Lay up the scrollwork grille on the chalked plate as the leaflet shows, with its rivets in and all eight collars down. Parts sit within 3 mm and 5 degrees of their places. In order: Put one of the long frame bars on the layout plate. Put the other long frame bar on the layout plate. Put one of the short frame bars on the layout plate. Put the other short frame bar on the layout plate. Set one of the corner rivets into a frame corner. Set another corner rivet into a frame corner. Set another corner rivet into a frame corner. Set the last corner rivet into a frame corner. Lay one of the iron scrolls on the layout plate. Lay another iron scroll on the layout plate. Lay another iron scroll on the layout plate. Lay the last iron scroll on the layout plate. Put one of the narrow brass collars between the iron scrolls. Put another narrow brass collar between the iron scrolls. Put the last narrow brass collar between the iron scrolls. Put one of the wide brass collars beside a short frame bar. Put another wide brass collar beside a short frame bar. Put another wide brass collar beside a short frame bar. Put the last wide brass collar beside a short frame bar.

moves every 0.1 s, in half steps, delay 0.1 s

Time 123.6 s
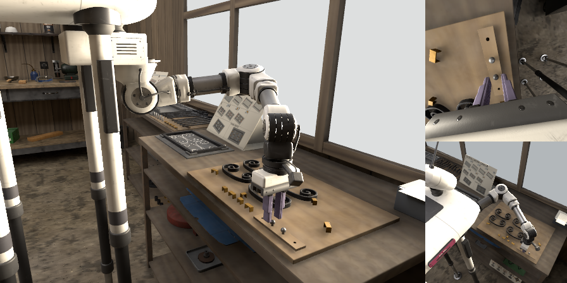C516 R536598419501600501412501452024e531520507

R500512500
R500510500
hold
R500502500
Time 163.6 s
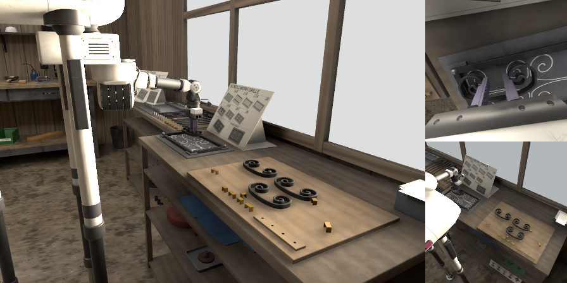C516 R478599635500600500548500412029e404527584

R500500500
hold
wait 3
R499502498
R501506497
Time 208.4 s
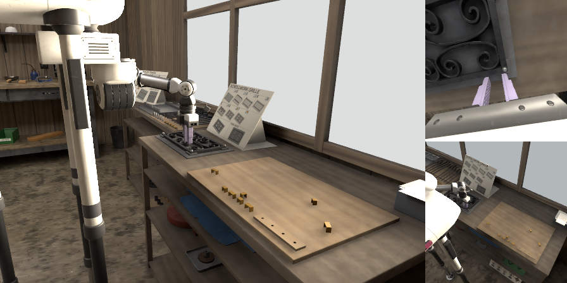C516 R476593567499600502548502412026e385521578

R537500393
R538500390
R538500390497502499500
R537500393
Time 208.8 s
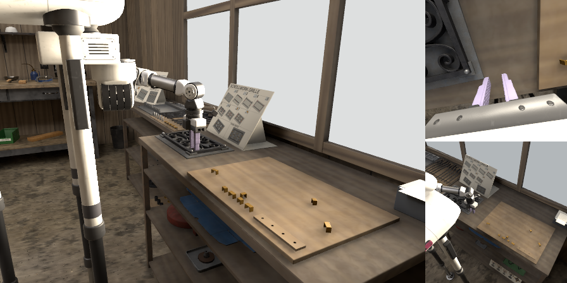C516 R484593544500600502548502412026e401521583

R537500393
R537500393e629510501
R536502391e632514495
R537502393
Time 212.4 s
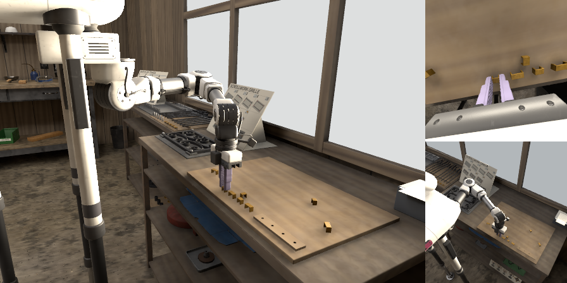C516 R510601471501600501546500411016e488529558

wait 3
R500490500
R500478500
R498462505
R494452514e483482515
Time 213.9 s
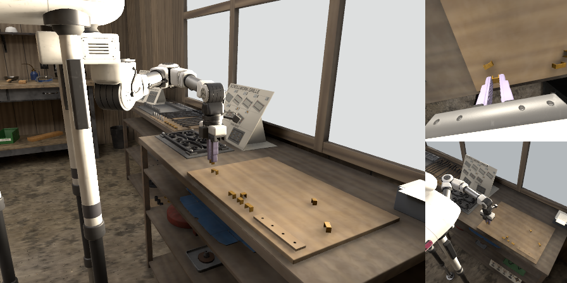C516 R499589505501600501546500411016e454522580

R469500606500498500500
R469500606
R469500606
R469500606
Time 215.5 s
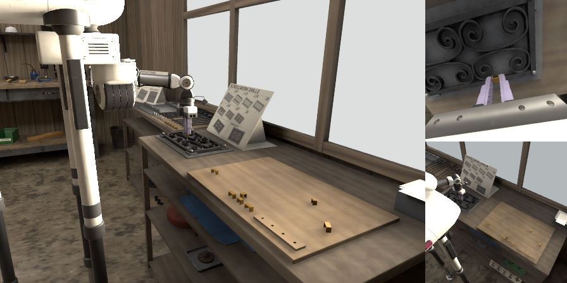C516 R472589594500600499548500412016e383525577

R479526569
R487532545
R493530522
R499520507
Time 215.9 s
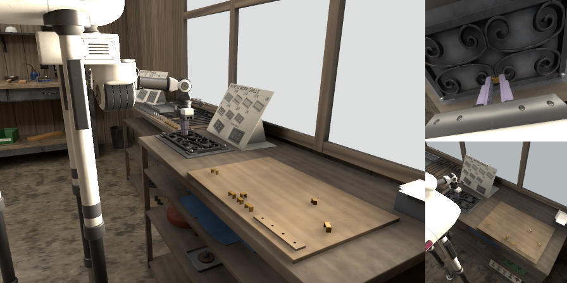C516 R468595607499600499548500412016e383528577

R501512502
R500506500
hold
hold
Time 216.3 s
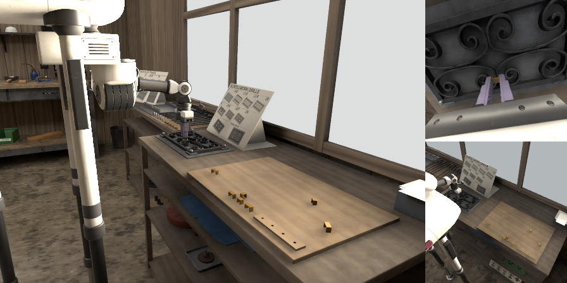C516 R468597607499600500548500412016e383529577

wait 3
R502504499
R502510499498498501500
R502512499
R500510500
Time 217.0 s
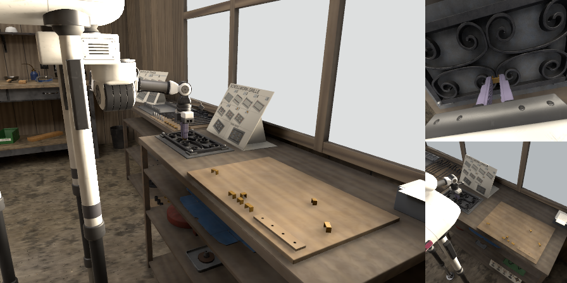C516 R468598607499600499549500413016e383530577

R500510500
R500510500
R500508500
R500508500
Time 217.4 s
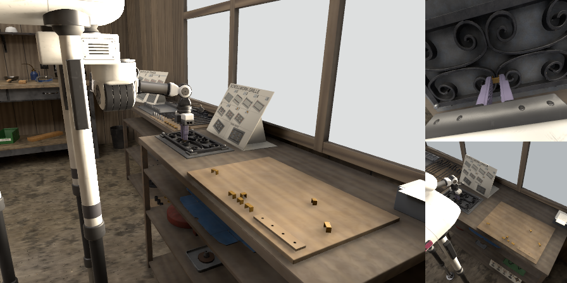C516 R468601607499600499549500413016e383531577

R500506500
R500504500
hold
hold
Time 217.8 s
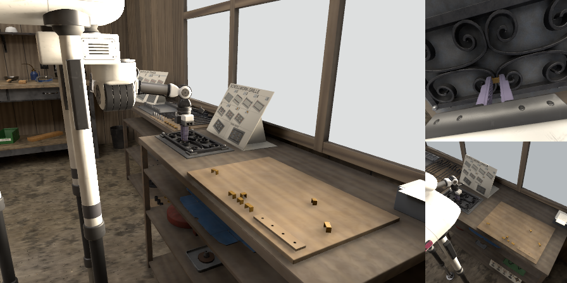C516 R468602607499600499549500413016e384531577

hold
R499500498500500500510
R500500500500500500506
R500500500
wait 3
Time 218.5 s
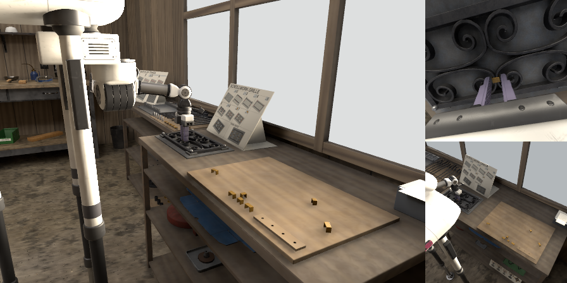C516 R468602607499600499549500413022e383531577

R500498500
R500496500
R500496500
hold
R500498500
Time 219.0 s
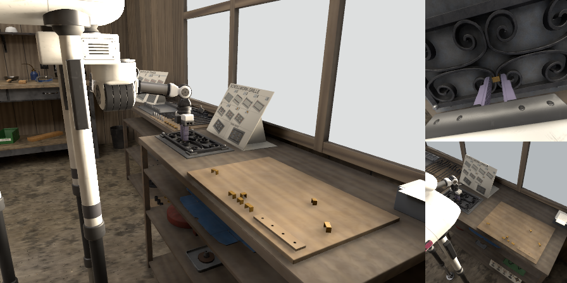C516 R468601607499600499549500413022e383531577

hold
hold
R500490500500500500504
R503480496
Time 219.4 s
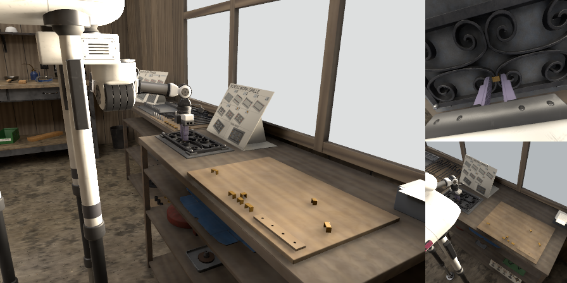C516 R468601607499600499549500413022e383531577

R508468480
R513466460
R523474432
R529484408
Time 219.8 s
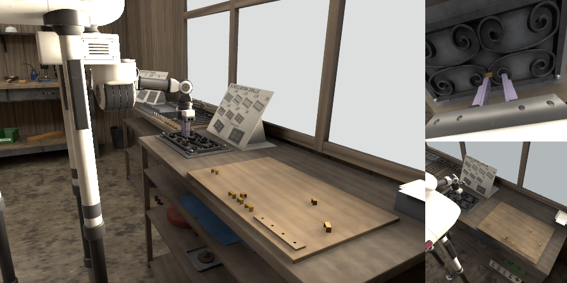C516 R470594601499600499549500413026e383528577

R535494397500502500500e517500507
R535498394
R536500391
R535500392
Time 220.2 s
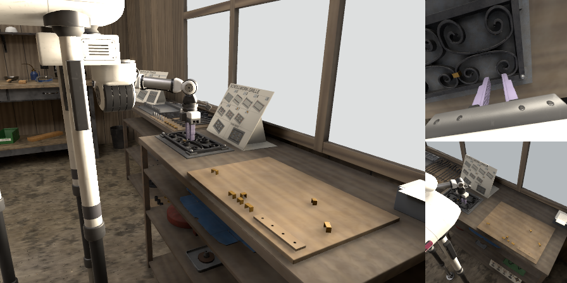C516 R477593580499600500548501412026e386527578

R535500392499502498500
R535500392
R535500392498502501500e569506521
R535500392498502501500e578508521
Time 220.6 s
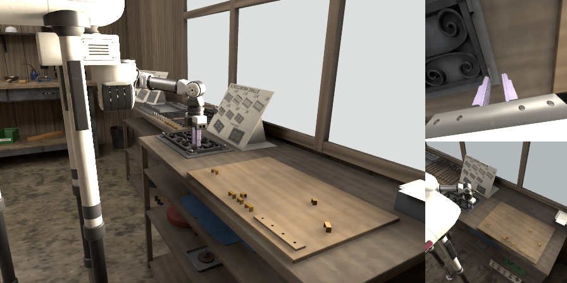C516 R485593557500600501547501412026e396526582

R535500394e591508516
R535502394
R535502392500502500500
R535500392
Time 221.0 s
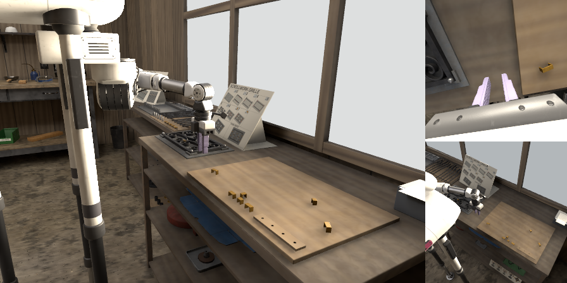C516 R492593535500600500546501411026e415527586

R533500393
R534500395
R535500394498502501500
R535500394
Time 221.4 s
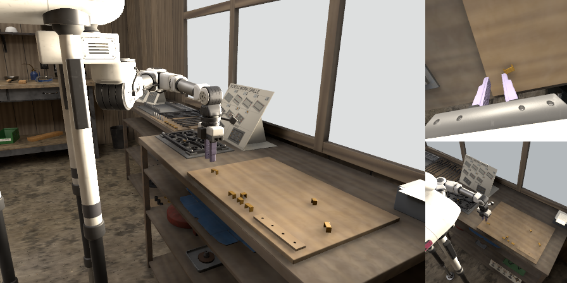C516 R499593512500600501546501411026e440527584

R535500394500502500500
R535500394e619512443
R535500394
R534502395499502498500
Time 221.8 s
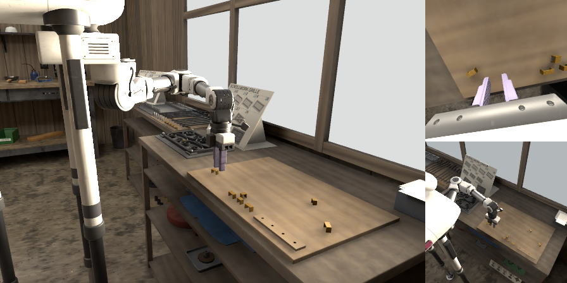C516 R507593490500600501545501411026e467528574

R535500394
R535500394
R535500401
R530502410500502500500
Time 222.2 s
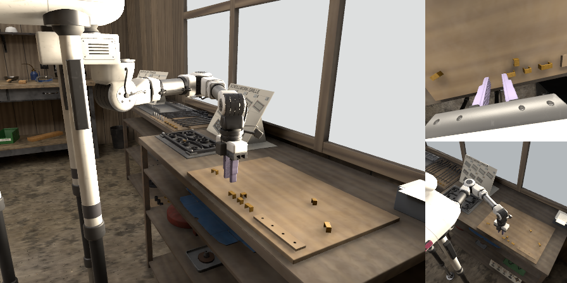C516 R514593467500600501544501410026e489529557

R524502425
R519504441
R513506464
R507508483
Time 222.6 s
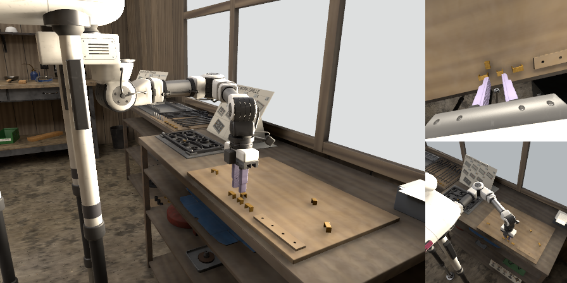C516 R519594453500600501543501410026e500530542

hold
R500504500
hold
hold
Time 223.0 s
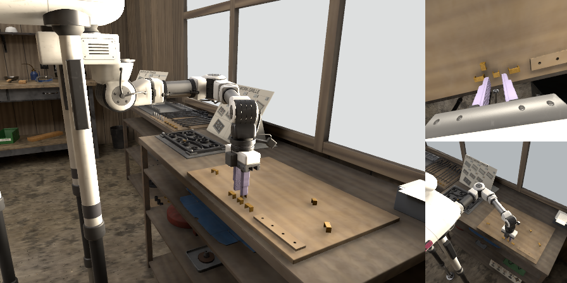C516 R520595451500600501543501410026e501530540

hold
R500512500
R502524499
R502522499
R502514499
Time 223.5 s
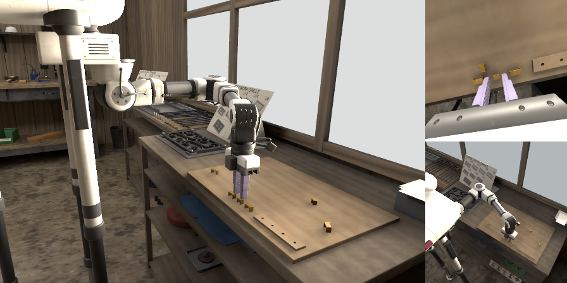C516 R520598451500600501543501410026e501532540

R500510500
R500510500
R500508500
R500506500
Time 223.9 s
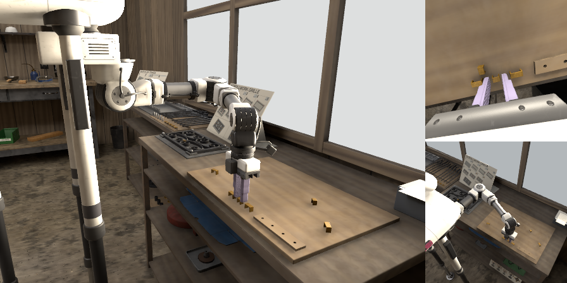C516 R520601451500600501543501410026e501533540

hold
R500502500
hold
hold
R500500500500500500474
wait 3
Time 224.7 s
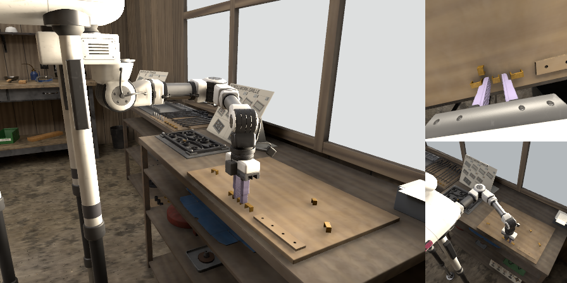C516 R520601451500600501543501410026e501533540

hold
hold
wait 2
R500490500
R500476500
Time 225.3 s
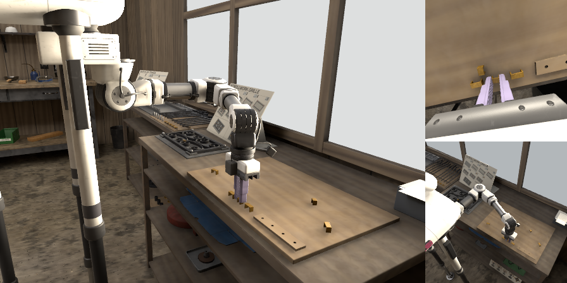C516 R520601451500600501543501410016e501533540

R499460507
R494452519e492482520
R489456548
R482470579
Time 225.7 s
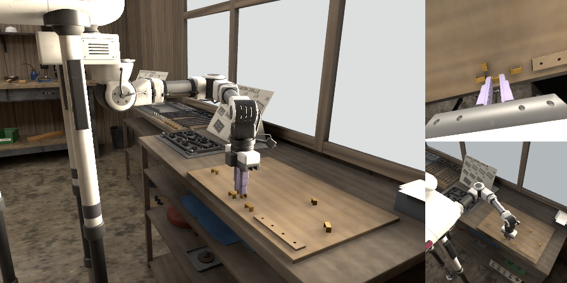C516 R520594453500600501543500410016e500530542

R480484600
R477492609501498502500
R477498609
R477500609500498500500e407504582
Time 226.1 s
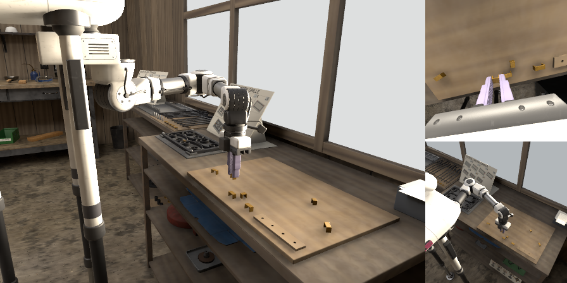C516 R515590472500600501543501410016e487527559

R478500610e401506574
R478500610
R478500610
R478498610500498500500
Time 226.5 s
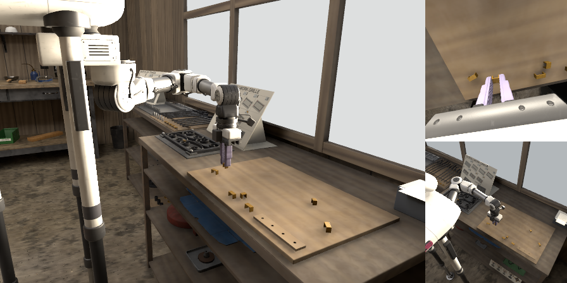C516 R511590495500600500544500410016e466528575

R475500609
R477500609
R478500610
R478500610501498502500
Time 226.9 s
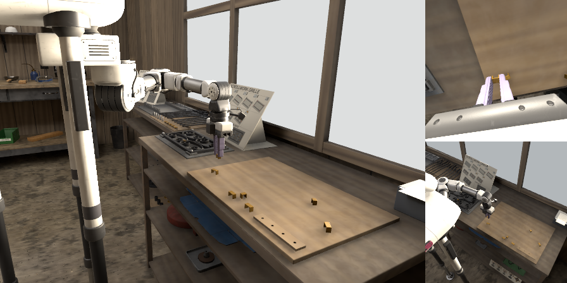C516 R506589519500600500545500411016e442528584

R478500610e408504509
R478500610e414504504
R478500610502498499500e419500499
R478500610e424500496
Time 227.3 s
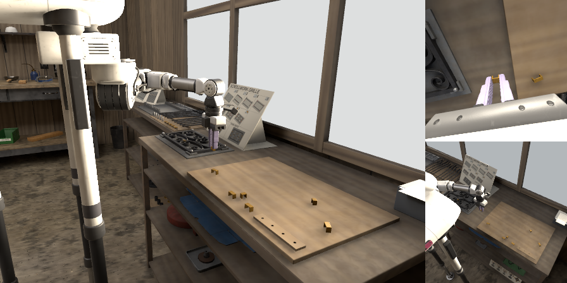C516 R501589542499600500546500411016e422528586

R478498610e432504495
R478500610
R478500610
R478500610500498500500
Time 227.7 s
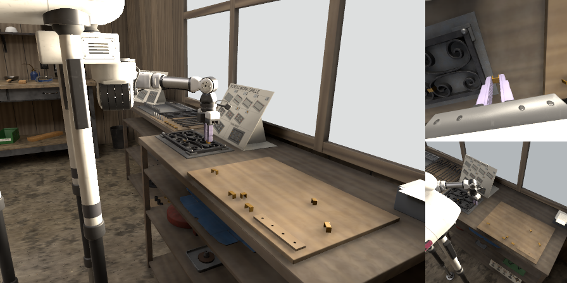C516 R496589565499600500546500411016e407528585

R476500611
R476500611502498499500
R478500610503498501500
R478500610
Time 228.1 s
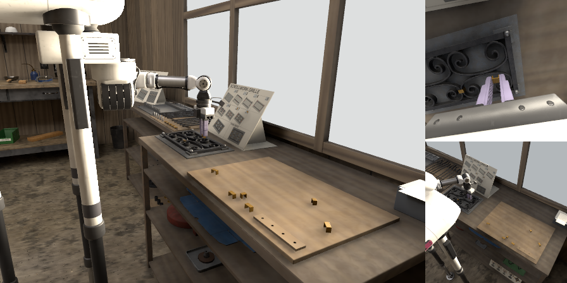C516 R491589588500600499547500412016e400528583

R480506605
R481514593
R487528570
R491536548
